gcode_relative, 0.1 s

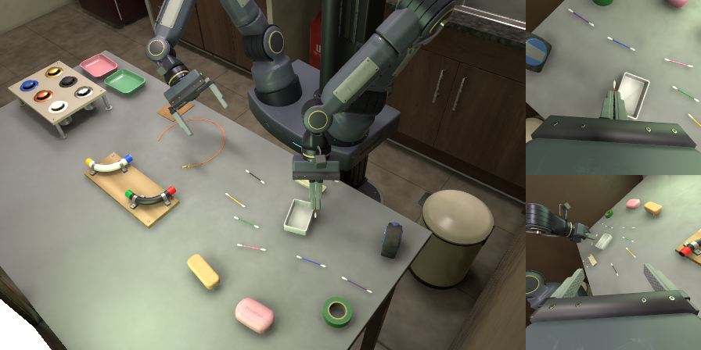R 431 -26 165, 7 86 -50, 85 -31 -43, 110. L 380 321 58, 32 30 -90, 68 -73 -1, 1. Camera 874 746 901, -41 -52 -75, -73 68 -7

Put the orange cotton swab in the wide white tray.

T2 G91 G1 X7.3 Y-3.7 Z-0.7 A0.3 B0.0 C-3.8 S0.0
